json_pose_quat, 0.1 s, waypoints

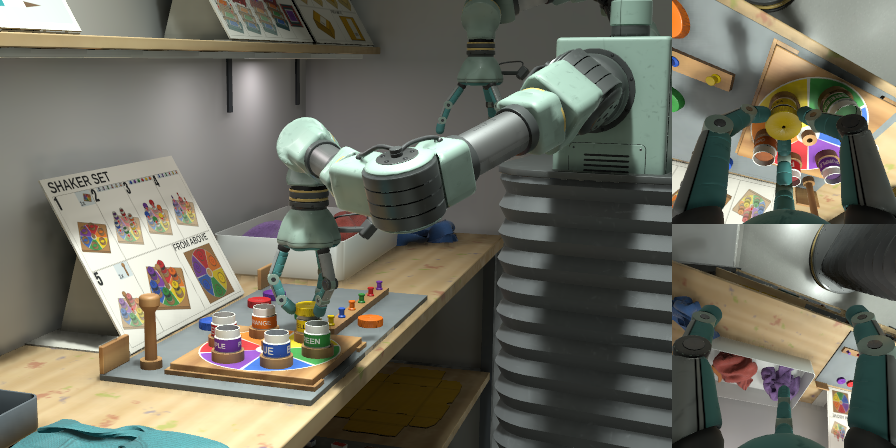R 408 -325 306, 0 0 -100, 0 100 0, 142, tips 0 -82 147, 71 41 147, -71 41 147. L 392 393 80, 0 0 -100, -90 43 1, 36, tips 0 25 146, 22 -13 146, -23 -13 146. Base. Camera -368 1642 447, 49 -86 -16, -87 -50 0
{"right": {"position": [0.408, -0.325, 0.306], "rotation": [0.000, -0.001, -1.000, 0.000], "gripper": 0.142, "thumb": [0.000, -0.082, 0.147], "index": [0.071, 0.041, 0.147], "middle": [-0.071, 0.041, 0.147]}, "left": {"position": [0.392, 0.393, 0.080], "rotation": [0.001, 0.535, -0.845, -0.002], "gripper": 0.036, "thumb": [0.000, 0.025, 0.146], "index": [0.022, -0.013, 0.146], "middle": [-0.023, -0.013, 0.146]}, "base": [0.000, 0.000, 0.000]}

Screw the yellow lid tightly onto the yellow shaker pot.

{"right": {"rotation": [0.000, -0.001, -1.000, -0.001]}, "left": {"position": [0.392, 0.393, 0.073], "rotation": [0.001, 0.531, -0.847, -0.002], "gripper": 0.021, "thumb": [0.000, 0.014, 0.142], "index": [0.008, -0.005, 0.139], "middle": [-0.009, -0.004, 0.140]}, "base": [0.000, 0.000, -0.001]}
